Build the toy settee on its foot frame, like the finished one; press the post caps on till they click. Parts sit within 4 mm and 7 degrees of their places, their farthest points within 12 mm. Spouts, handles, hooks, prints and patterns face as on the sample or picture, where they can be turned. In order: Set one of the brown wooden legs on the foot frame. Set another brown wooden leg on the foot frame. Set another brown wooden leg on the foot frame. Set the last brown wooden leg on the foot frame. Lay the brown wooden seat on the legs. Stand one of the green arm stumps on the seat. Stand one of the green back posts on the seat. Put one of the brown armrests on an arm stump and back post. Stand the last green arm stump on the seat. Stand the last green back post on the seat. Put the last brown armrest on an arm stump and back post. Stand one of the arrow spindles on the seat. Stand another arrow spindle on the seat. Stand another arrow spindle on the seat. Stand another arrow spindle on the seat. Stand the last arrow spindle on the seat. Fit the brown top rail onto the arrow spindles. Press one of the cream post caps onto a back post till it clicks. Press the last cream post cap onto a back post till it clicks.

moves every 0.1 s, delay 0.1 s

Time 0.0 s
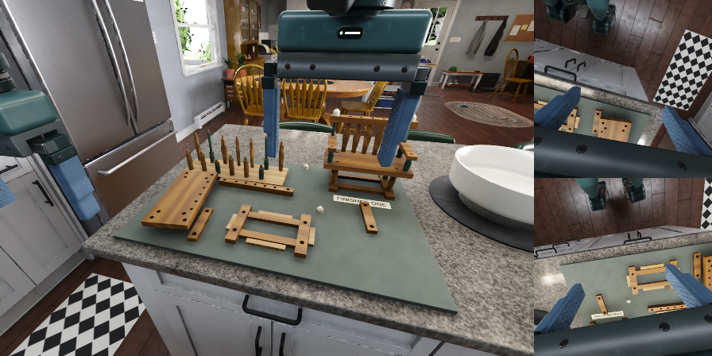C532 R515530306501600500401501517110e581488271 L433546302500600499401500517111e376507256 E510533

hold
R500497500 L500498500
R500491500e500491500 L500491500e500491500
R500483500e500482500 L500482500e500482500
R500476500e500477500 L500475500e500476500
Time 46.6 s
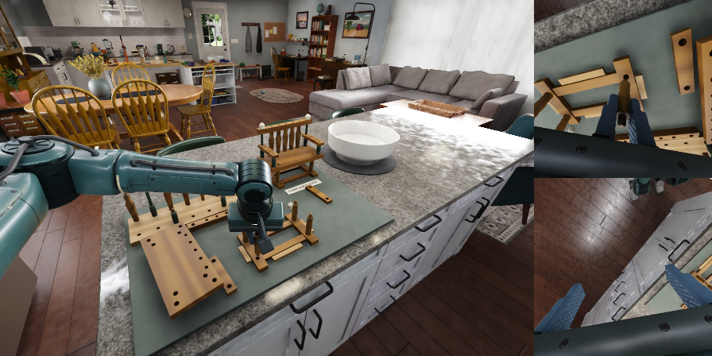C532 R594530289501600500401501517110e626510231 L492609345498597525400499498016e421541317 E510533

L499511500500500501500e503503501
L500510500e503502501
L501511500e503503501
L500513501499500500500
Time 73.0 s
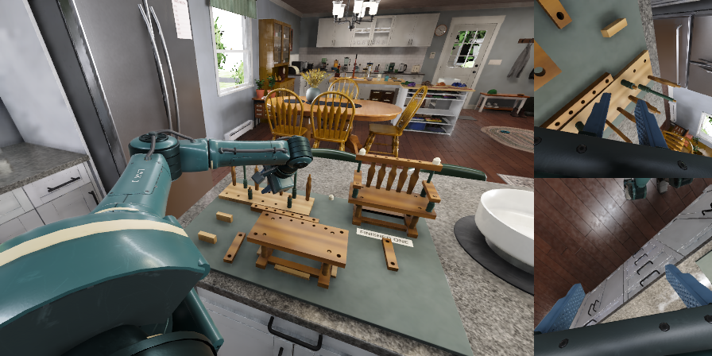C529 R611532212501600500437501577110e597512146 L494594403458573553468433567035e446545350 E551529

B507529500
B507526501
B506522501
B505519500
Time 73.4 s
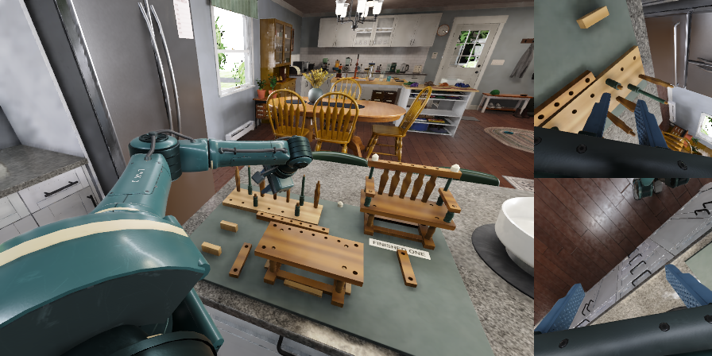C529 R611531212501600500437501577110e598512146 L494594403458573553468433567035e446545350 E551529

B504515500
B503511500
B502507500
hold
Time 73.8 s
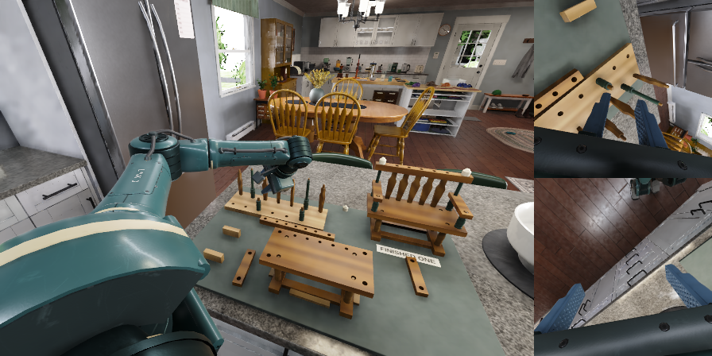C529 R611531212501600500437501577110e598512146 L494594403458573553468433567035e446545349 E551529

hold
hold
E492506
E471523
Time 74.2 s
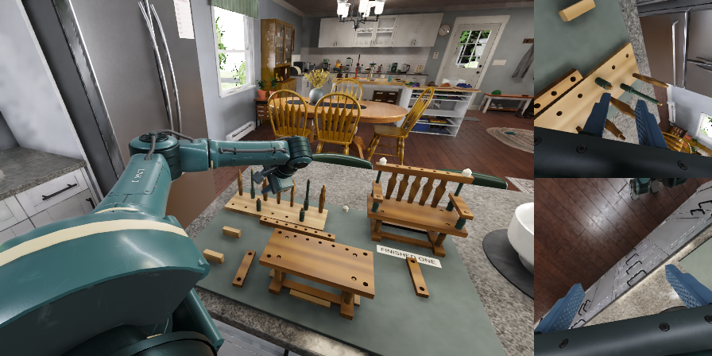C529 R611532212501600500437501577110e597512147 L493594403457573554468433567035e446545350 E551529

E448541
E438549
E451539
hold
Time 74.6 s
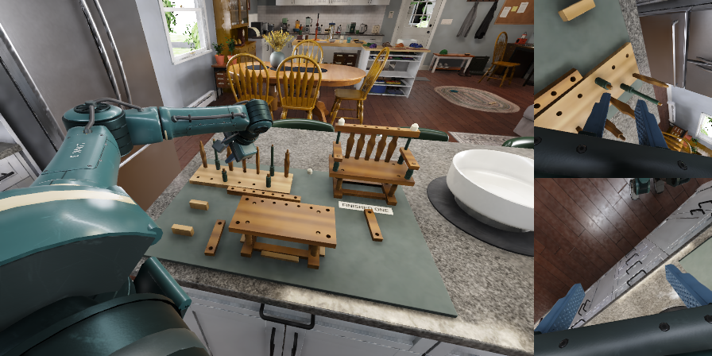C538 R612528235501600500423501564110e611508168 L460590400448573544456433559035e424542338 E540538

hold
hold
hold
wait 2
L504502501499500497500
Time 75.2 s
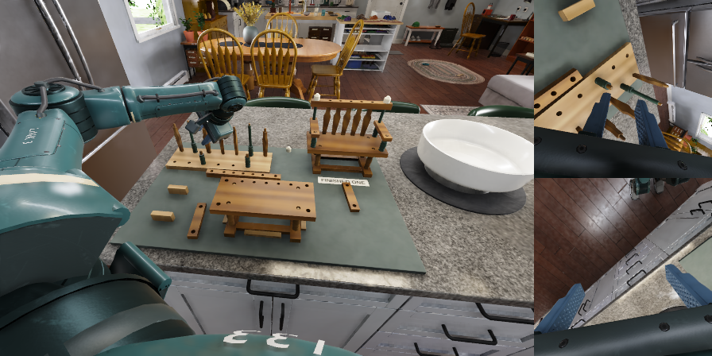C541 R611527243501600500419501558110e615507176 L448589397445573541452433556035e416541333 E536541

L509505501498499494500
L517509502497499489500
L523512504496499484500
L527514504495498481500
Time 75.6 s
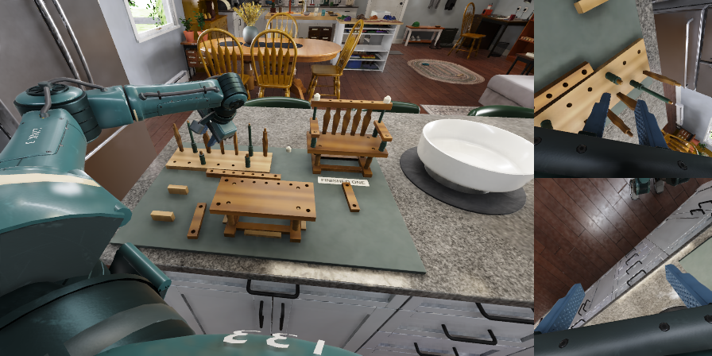C541 R611527243501600500419501558110e615507176 L452591398451578538446438557035e417541334 E536541

L529514504495498481500
L530514504495498481500
L530513505495498480500
L529513505495499480500
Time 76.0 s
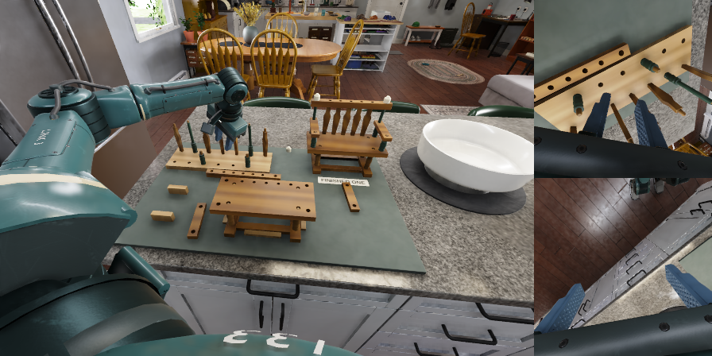C541 R611527243501600500419501558110e615507176 L465598400476592530429462559035e420542335 E536541

L529513504495499480500
L528513504495498481500
L527511504495498482500
L521508503496499486500
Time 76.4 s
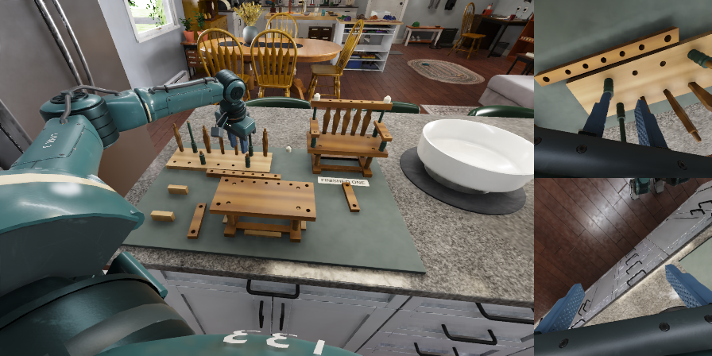C541 R611527243501600500419501558110e615507176 L477604402502597523420488559035e422545336 E536541

L513505502498500491500
hold
hold
L500500500
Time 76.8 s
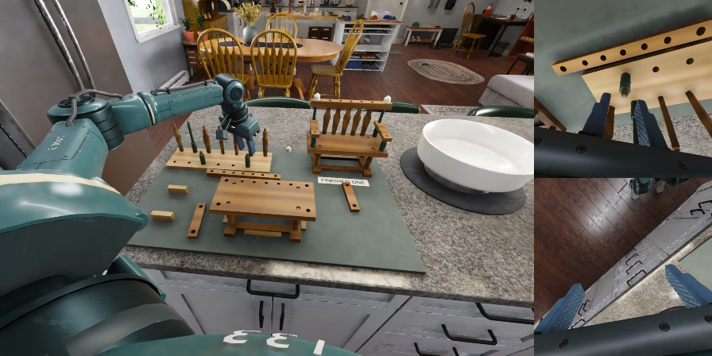C541 R611527243501600500419501558110e615507176 L482606402513597520419499558035e423547337 E536541

hold
L500501500
L500505500
L500511500
L500520501500500499500
L500525501e502503501
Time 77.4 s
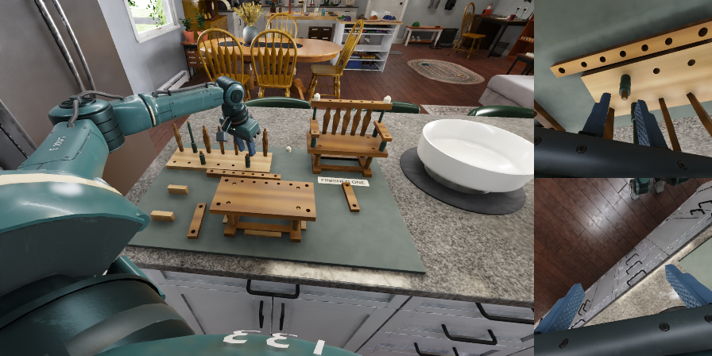C541 R611527243501600500419501558110e615507176 L482608402513597520419499558035e424548337 E536541

L500522501e503503501
L501514501
L500508500
hold
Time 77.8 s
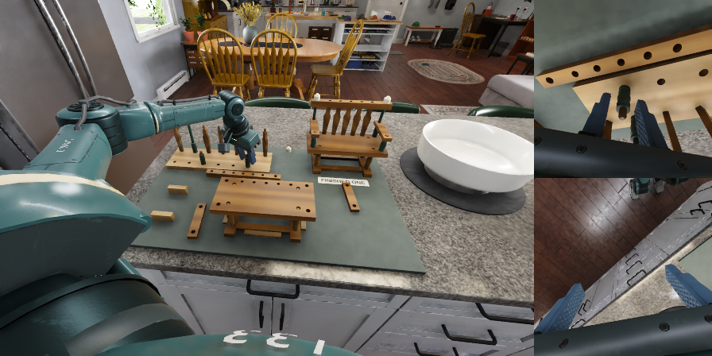C541 R611527243501600500419501558110e615507176 L482617403514597520419499559035e425550337 E536541

hold
L500500500500499500466
hold
hold
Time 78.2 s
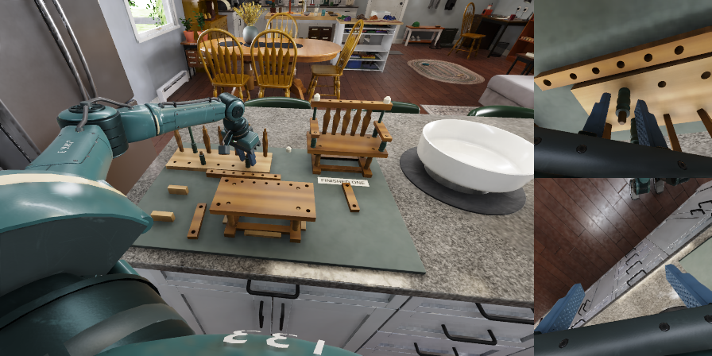C541 R611527243501600500419501558110e615507176 L482617403514597520419499558032e425550337 E536541

hold
hold
hold
L500499500
L500495500
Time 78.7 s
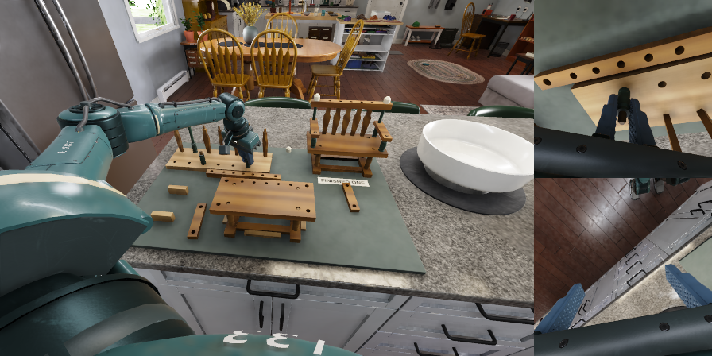C541 R611527243501600500419501558110e615507176 L482617403513597520418499558016e425550337 E536541

L500489499
L501481497
L504474493
L510471483
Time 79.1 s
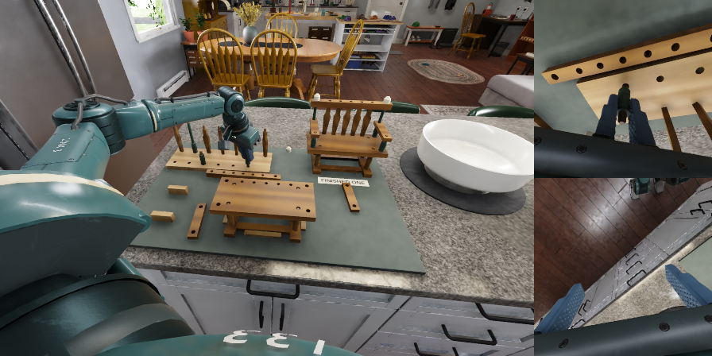C541 R611527243501600500419501558110e615507176 L482612402513597520418499558016e424549337 E536541

L515471474
L520471466
L523471462
L524474460
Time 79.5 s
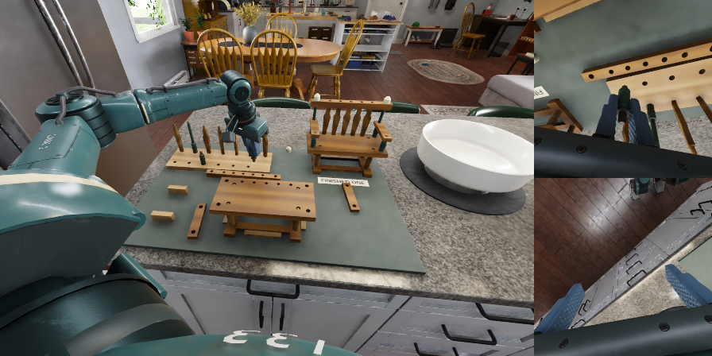C541 R611527243501600500419501558110e615507176 L489599390513597521418499558016e421545336 E536541

L525479459
L527488456e507493504
L528495454
L528499453
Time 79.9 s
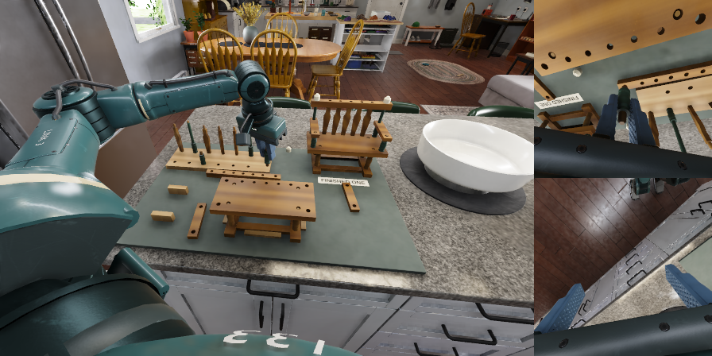C541 R611527243501600500419501558110e615507176 L500592373513597521418499557016e422542336 E536541

L529500452
L528500453
L528500453
L527500455
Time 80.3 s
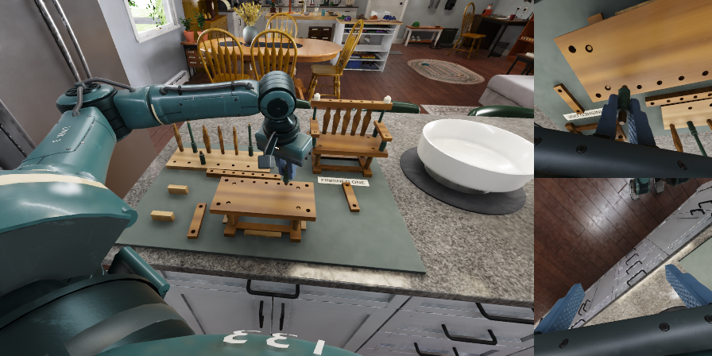C541 R611527243501600500419501558110e615507176 L512591354513597521418499558016e428542339 E536541

L526500458e530497509
L520500469e525497506
L512500480
L505500491
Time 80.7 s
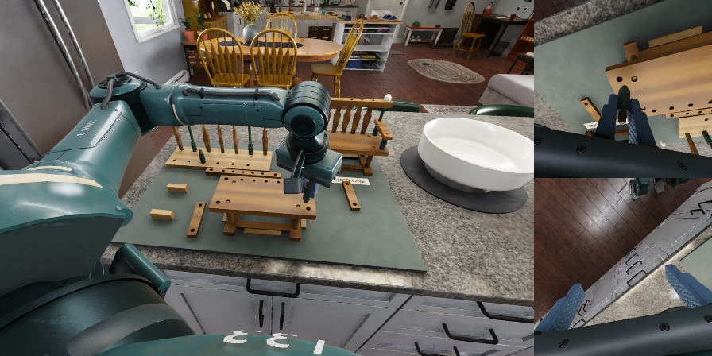C541 R611526243501600500419501558110e615507176 L521590339514597521418499558016e440541342 E536541

L501501497
hold
hold
Re498497498 L500504501500500501500
L501509501
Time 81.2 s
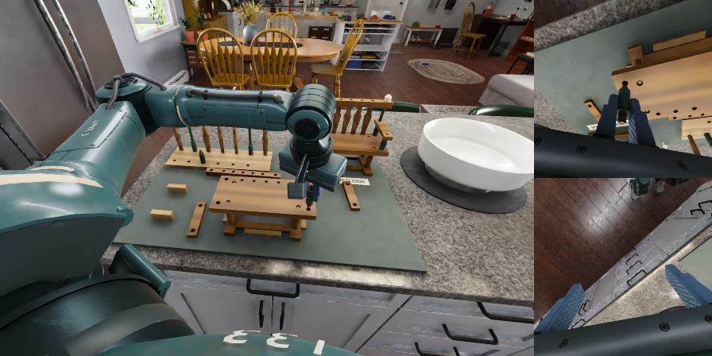C541 R611526243501600500419501558110e615507176 L522590337514597521418499558016e442541343 E536541

L501511501
L500510501
L500511501
L500513501
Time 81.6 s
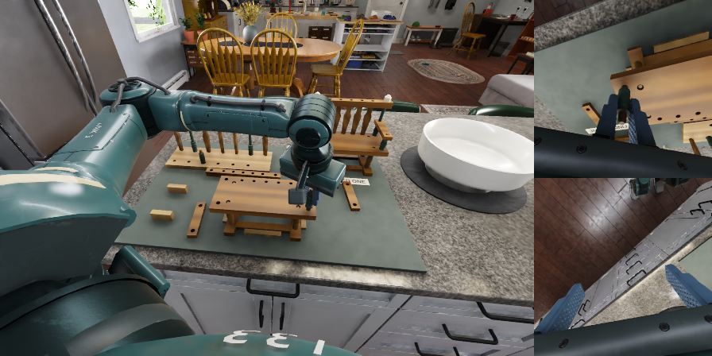C541 R611526243501600500419501558110e614506176 L522593337513597521418498558016e442543343 E536541

L501515501499500500500
L501514501
L500514501499500501500
hold
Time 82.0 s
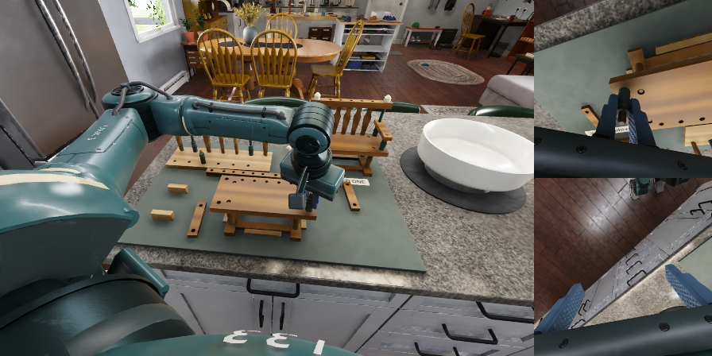C541 R611526243501600500419501558110e614506177 L523597338513597521418499558016e442544343 E536541

L499508500
L498504500
L498503500
hold
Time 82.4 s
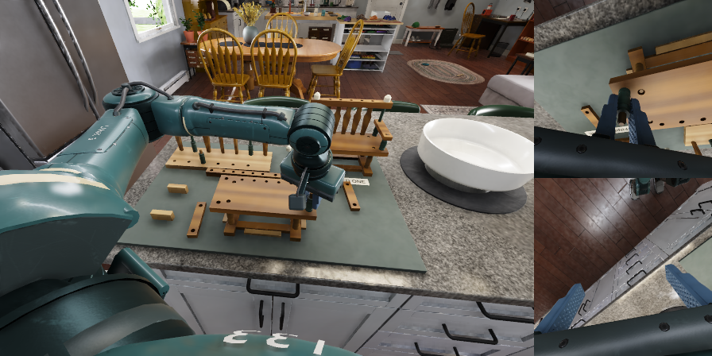C541 R611526243501600500419501558110e614506176 L523597338513597521418498558016e442544343 E536541

hold
hold
L499502499
L499501499500500500514
hold
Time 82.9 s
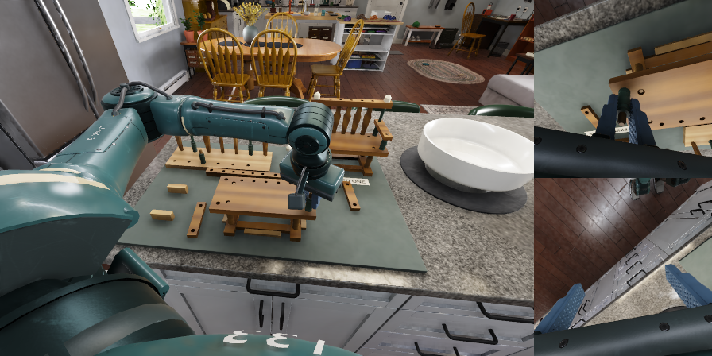C541 R611526243501600500419501558110e614506176 L523597337513597521418499558016e442544343 E536541

hold
hold
L500499500
L500494500
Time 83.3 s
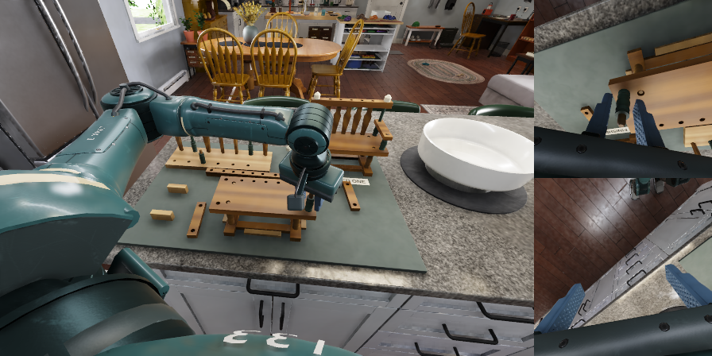C541 R611526243501600500419501558110e614506176 L522597337513597521418499558030e442544343 E536541

L500488500
L499480501
L498473505500500500497
L492470517
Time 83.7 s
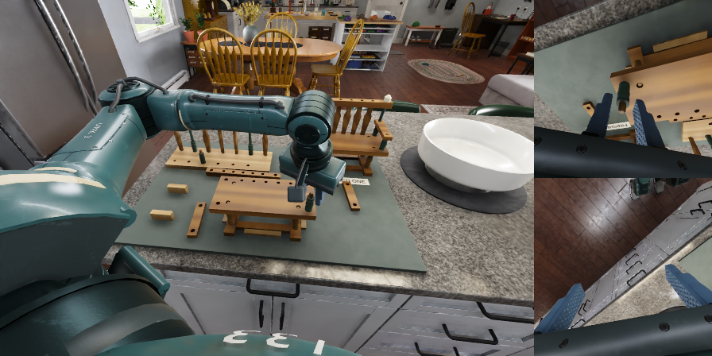C541 R611526243501600500419501558110e614506176 L522591338513597521418499558030e442543343 E536541

L487471529
L482478538
L480484543e478493494
L478492547e480496494
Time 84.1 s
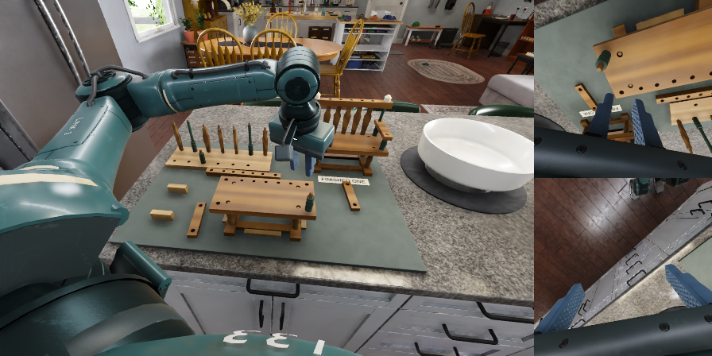C541 R611526243501600500419501558110e614506176 L516580350513597521418499558027e436539342 E536541

L478497549e482498494
L476500551
L476500551
L477500551
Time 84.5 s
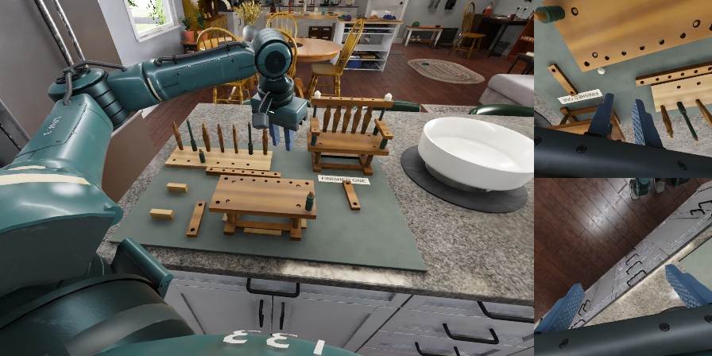C541 R611525243501600500419501558110e614506176 L507578371513597520418499558027e429537339 E536541

L476500551
L476500551
L476501551
L477503550
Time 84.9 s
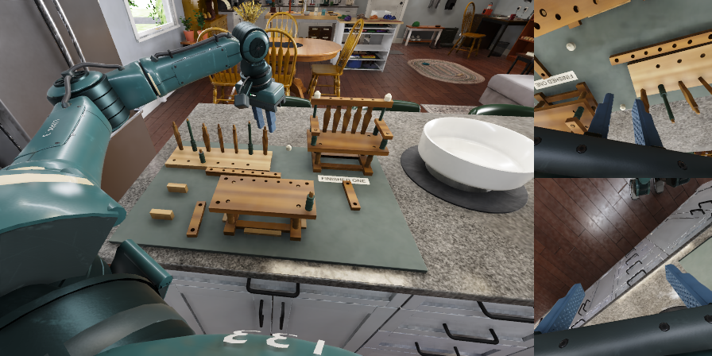C541 R611525243501600500419501558110e614505176 L497578392513597520418499558027e428538339 E536541

L478506548
L479513547e518501506
L481519543e522501506
L486519533
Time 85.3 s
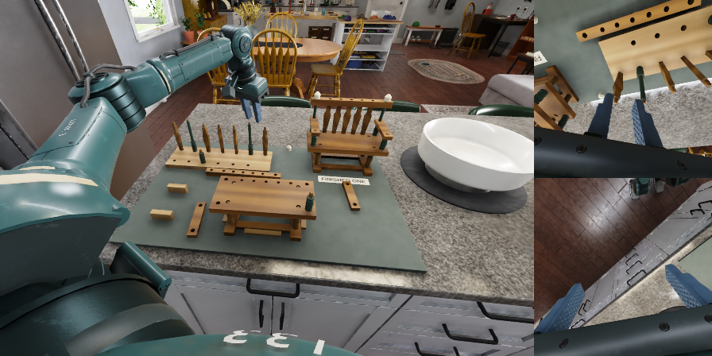C541 R611526243501600500419501558110e614506176 L487583411513597519418499558027e434540341 E536541

L491514521
L497506511
hold
hold
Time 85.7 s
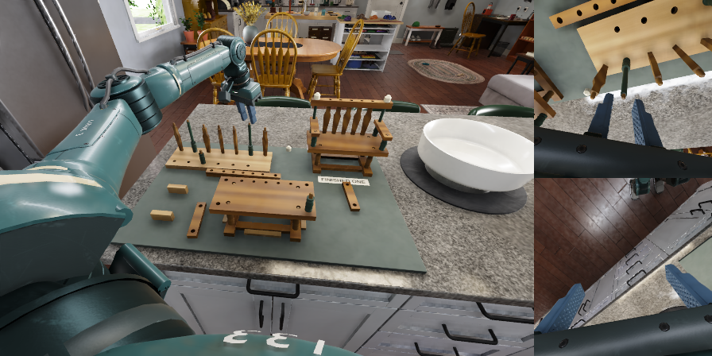C541 R611526243501600500419501558110e614506176 L484588419513597520418499558027e440540342 E536541

hold
L500506500
L500512500
L500519500500501500500
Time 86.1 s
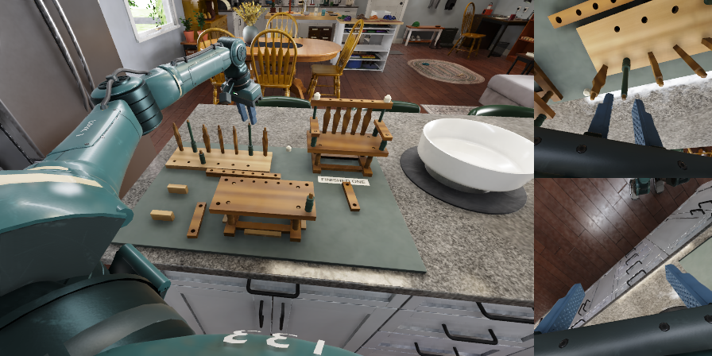C541 R611526243501600500419501558110e614506176 L484589419513597520418499558027e440541343 E536541

L500524501
L500522501
L501515500
L501508500
